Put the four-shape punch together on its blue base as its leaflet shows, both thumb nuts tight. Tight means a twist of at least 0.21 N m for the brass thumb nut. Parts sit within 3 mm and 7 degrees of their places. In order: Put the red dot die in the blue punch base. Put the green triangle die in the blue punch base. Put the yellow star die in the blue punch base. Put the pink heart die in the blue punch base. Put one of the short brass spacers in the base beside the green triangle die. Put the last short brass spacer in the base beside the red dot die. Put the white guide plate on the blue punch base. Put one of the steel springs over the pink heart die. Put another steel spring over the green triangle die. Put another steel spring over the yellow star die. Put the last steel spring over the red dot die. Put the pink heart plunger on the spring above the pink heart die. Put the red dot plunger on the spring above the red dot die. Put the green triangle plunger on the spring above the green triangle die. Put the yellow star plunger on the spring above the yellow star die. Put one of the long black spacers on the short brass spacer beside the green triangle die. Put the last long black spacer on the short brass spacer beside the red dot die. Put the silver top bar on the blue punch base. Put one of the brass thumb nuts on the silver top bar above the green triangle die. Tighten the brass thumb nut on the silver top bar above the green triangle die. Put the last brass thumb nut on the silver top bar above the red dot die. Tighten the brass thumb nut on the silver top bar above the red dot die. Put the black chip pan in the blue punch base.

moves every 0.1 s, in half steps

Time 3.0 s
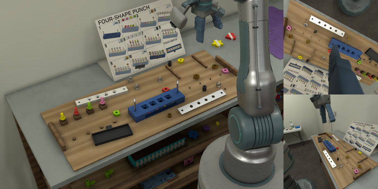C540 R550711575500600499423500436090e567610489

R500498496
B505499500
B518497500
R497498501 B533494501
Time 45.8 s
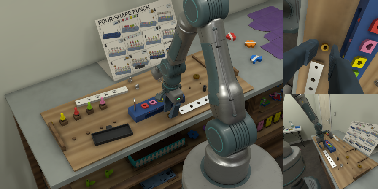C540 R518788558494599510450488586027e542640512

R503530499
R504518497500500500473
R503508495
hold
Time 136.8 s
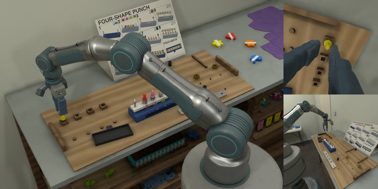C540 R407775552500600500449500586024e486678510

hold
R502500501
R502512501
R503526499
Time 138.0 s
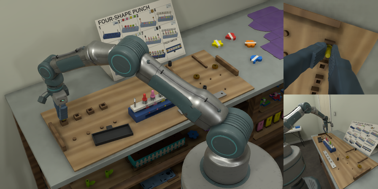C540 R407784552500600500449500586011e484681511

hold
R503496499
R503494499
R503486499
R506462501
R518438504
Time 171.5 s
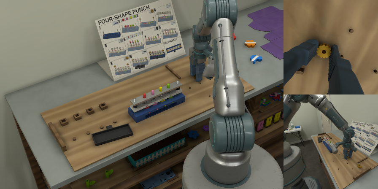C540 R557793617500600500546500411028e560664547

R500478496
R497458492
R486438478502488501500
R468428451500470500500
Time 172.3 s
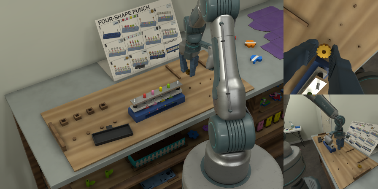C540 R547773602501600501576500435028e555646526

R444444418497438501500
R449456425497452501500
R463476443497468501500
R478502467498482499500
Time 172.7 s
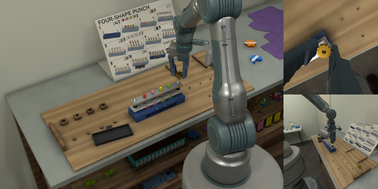C540 R535762585501600500596499472028e552638513

R491516487
hold
hold
R502496496501500503500
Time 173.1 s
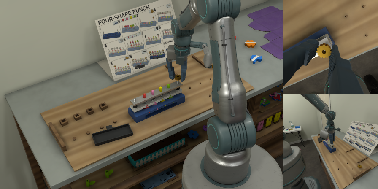C540 R534765584501600499597499475028e552639513

hold
hold
hold
R497502496501500498500
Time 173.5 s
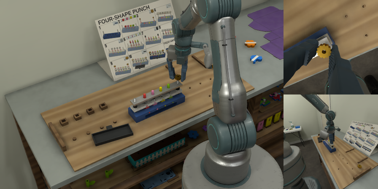C540 R534765584500600500597500475028e552639513

R497506496
R497506496
R499504497
R499504497
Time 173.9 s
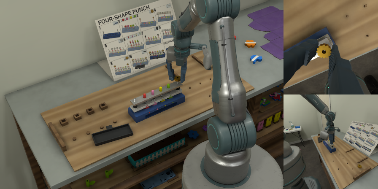C540 R533766583501600500597499475028e551639514

R501504498
hold
hold
hold
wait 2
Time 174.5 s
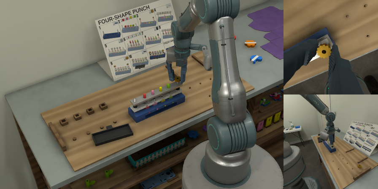C540 R534767584501600500597499475028e551640515

R500504496
R500510496
R499510497
R499506497500508500500
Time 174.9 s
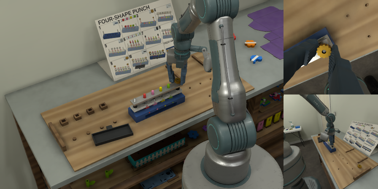C540 R534769583501600500597499474028e551640516

R497500492500546500500
R494500488500588500500
R491500487500612500500
R488500488499616502500
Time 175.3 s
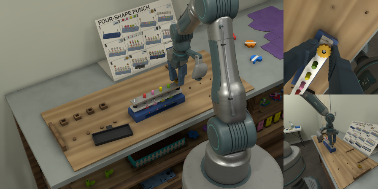C540 R533769582501600500571499429028e550640515

R486500491501616503500
R486500493501616503500
R484500497501616503500
R485500499501616503500
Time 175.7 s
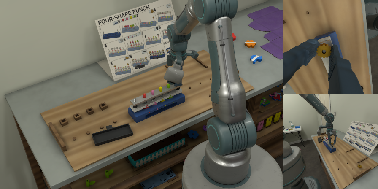C540 R530769581501600499494499400028e549640515

R486500502501614503500
R487500505502614501500
R489500508502616501500
R491500509502616501500
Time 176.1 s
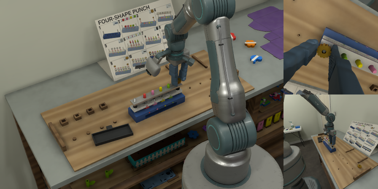C540 R528769582501600499422500438028e548641516

R495500511502616501500
R497500512502616501500
R499500511502616501500
R503500512503616499500
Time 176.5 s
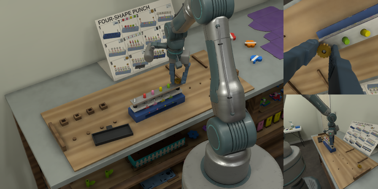C540 R527769585500600498404501527028e548642518

R506500512503616499500
R507500508503616499500
R510500507503616499500
R512500503503616499500
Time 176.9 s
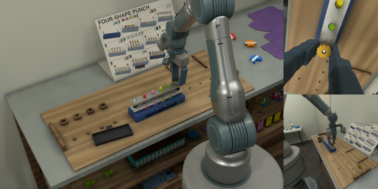C540 R529770587500600499456501590028e548642519

R513500502501616498500
R514500498500616500500
R513500495501616498500
R512500493501616498500
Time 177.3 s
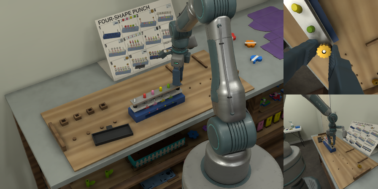C540 R532770588500600499537500593028e550642519

R511500490500614500500
R510500489500608500500
R504500491500570500500
hold
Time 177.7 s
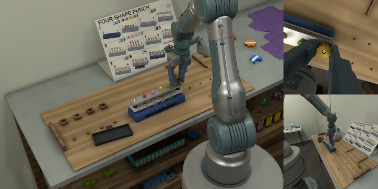C540 R533770586500600500584500555028e551641518

hold
R499500497
R499498497500500500500
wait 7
R499496497500500500510
R499498497500500500509
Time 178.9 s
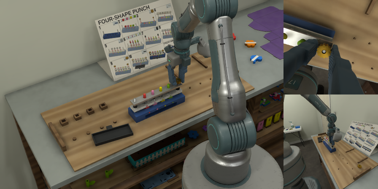C540 R533770586500600500584500554035e551641518

hold
hold
hold
R497494501500470500500
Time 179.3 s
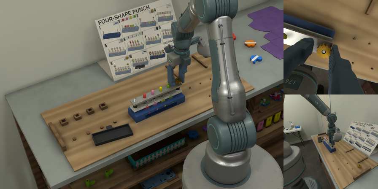C540 R533770586500600500583500555037e551641518

R495490506500422500500
R491488509500388500500
R488488507501378498500
R484490501501378498500
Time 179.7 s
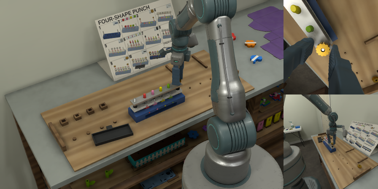C540 R531768589501600500519500598037e550642519

R482494496500378500500
R483496494499378502500
R485498490499380502500
R486498487500380500500
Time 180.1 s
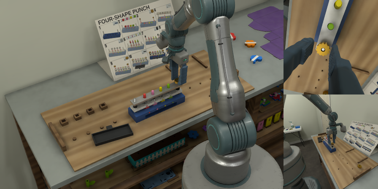C540 R528768587500600499436501577037e549642518

R490498484500380500500
R493496483500378500500
R496496480500378500500
R499496479499380502500
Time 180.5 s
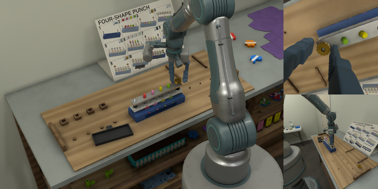C540 R526767584501600500400501499037e548641516

R502498481499380502500
R506498483500378500500
R510498485500378500500
R513498486498380499500
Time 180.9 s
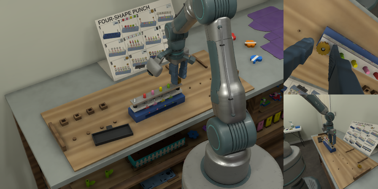C540 R528767581500600500437500422037e549640514

R517498488498380499500
R517496493500378500500
R517496497500378500500
R517498501501380498500
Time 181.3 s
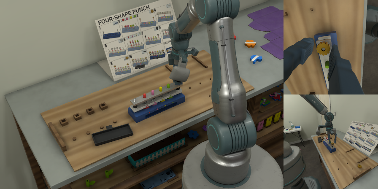C540 R531767580500600499521499402037e550639513

R516500503501380498500
R514500507500378500500
R513504510500378500500
R507506512501380498500
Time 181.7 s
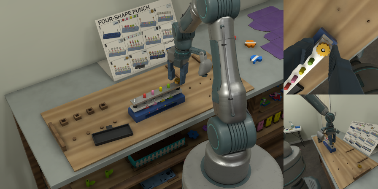C540 R534768582500600499583500445037e551639515

R503508512501380498463
R498504508501410498500
R498500504500456500500
R501498498
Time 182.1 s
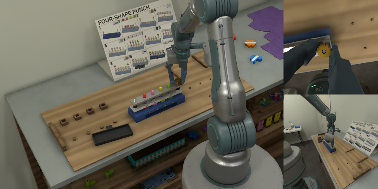C540 R534769584500600499600500505028e551641517

hold
hold
R500498491502550501500
R498498486502600501500
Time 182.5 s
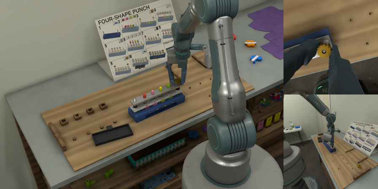C540 R534769584500600500598499482028e551641517

R494498484502622501500
R492498485500622500500
R488498488499622502500
R487498490499620502500
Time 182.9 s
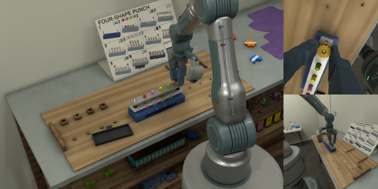C540 R532769581501600500547499412028e550640515

R486498493499620502500
R485498495501622503500
R485498499501622503500
R486498502501620503500
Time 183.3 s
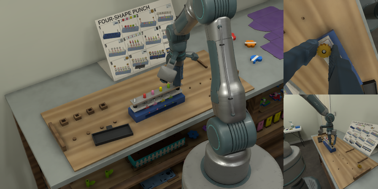C540 R529770581501600499462499408028e549640515

R488498506502620501500
R489498508502622501500
R493498510502622501500
R495498511502620501500
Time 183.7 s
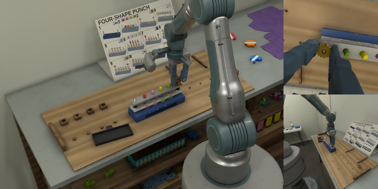C540 R527770583501600498404500471028e548641517

R498498513503620499500
R501498512503622499500
R506498512503622499500
R508498511503620499500
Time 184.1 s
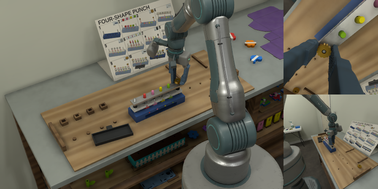C540 R527770586500600498411501547028e548642519

R512498508503620499500
R513498506501622498500
R514498502501622498500
R516498499501620498500
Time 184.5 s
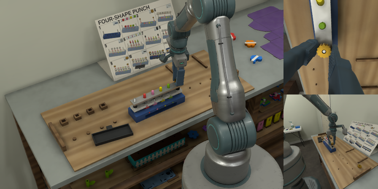C540 R530770588499600499480501598028e549642519

R515498496501620498500
R514498493501620498500
R514498489499622497500
R512498488499614497500
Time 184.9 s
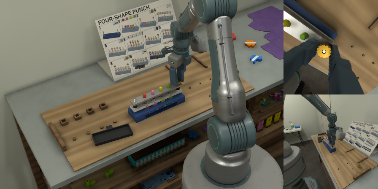C540 R533770587500600500571500570028e550642519

R507498490499572497500
R503498495500526500500
hold
hold
R502498496500500500510
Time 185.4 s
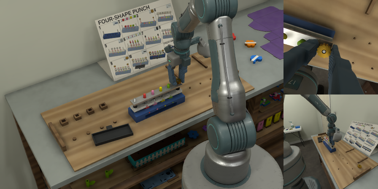C540 R533770586500600500585500553028e551641518

R502498496500500500509
hold
hold
R498496499500490500500
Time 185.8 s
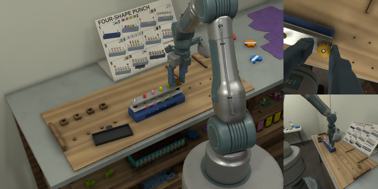C540 R534770586500600500584500554037e551641518

R496492505500450500500
R491490509500408500500
R487488509501384498500
R484488506500378500500
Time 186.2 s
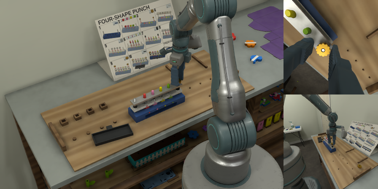C540 R532768588501600499533500594037e550642519

R482492500500378500500
R485496495500380500500
R484498492500380500500
R485498489499378502500
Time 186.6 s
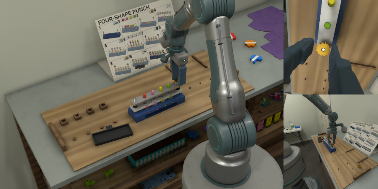C540 R528768588501600499448501585037e549642519

R487498485499378502500
R490496484500380500500
R493496481500380500500
R496498480499378502500
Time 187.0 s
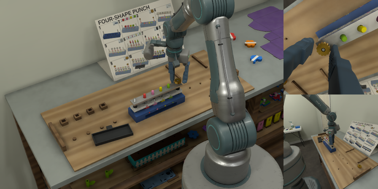C540 R526768585501600499401501513037e548641517

R501498480499378502500
R504496482500380500500
R509496482500380500500
R511498485500378500500
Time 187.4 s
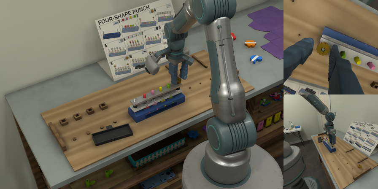C540 R527768581501600500427500432037e549640514

R515498487498378499500
R516498490498380499500
R516498494500380500500
R517498497500378500500
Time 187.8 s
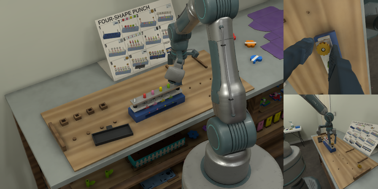C540 R531768580500600500507500400037e550639513

R517496501501378498500
R515498505501380498500
R514502509500380500500
R510506511498378499500
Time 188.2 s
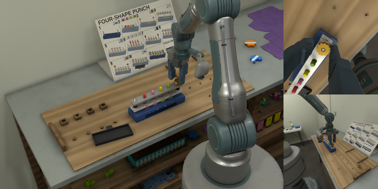C540 R533768582500600500574500433037e551639514

R507508514501378498500
R500506513503388499463
R499502506501428498500
R500498500500472500500
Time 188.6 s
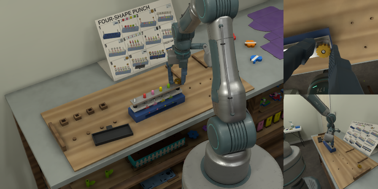C540 R534770585501600499600499504029e551641517

hold
hold
hold
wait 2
R500498491500550500500
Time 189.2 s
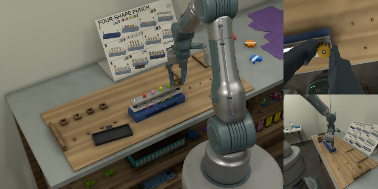C540 R534770584500600499600500501028e551641517

R498498486500600500500
R494498484502622501500
R492498485500620500500
R489498486499620502500
